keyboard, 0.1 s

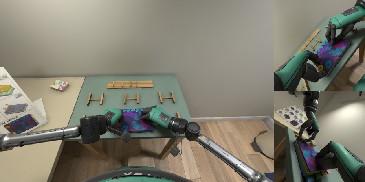R 32 529 265, -55 75 35, -65 -66 38, 0, tips 14 49 121, 23 53 126, 3 53 127, -13 47 122, -27 49 109. L -89 519 224, 0 100 0, -30 0 -96, 19, tips 19 -29 125, 26 -62 126, 5 -64 126, -10 -42 56, -22 -42 51. Base. Head 0 48. Camera 566, 0 77 64, 100 0 0

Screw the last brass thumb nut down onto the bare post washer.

L> r1 s1 q8 z10 thumb -1 4 0 index 0 -4 0 middle 0 -3 0 ring 0 1 2 little 0 2 3
